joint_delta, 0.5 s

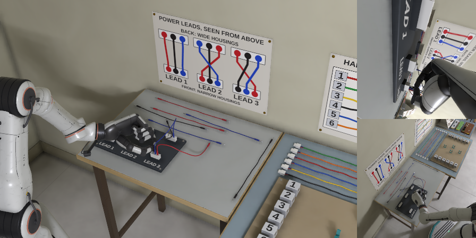R joints -36 20 129 -124 75 52, 599 78 842, 36 -86 -36, 92 38 2, 0, tips 23 56 155, 26 75 157, 9 64 89, -14 61 80, -31 60 72. Torso joints 380. Base. Camera -66 -1007 2030, 45 62 -64, 78 -62 -6

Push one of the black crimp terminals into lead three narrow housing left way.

R498509507479516528501t505523486i505479486m500500500r499500500l501500500
